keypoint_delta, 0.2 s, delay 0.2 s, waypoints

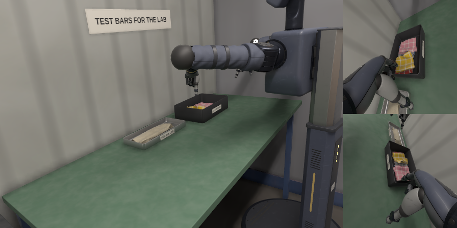R 458 311 1657, 0 100 0, -94 0 -33, 71, tips 15 -12 123, 15 105 124, 7 43 74, -10 40 66, -21 39 60. L 109 318 1343, 0 100 1, -10 1 -99, 71, tips 15 12 123, 15 -105 124, 6 -43 74, -10 -40 66, -21 -39 60. Base. Camera 530, -3 31 95, 100 9 0

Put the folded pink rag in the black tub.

R503498500500499498500499500t500500501i500500500m500500500r500500500l500500499 L487501469504499493496500503t500500500i500501501m500501499r500500500l500500500 B500500499
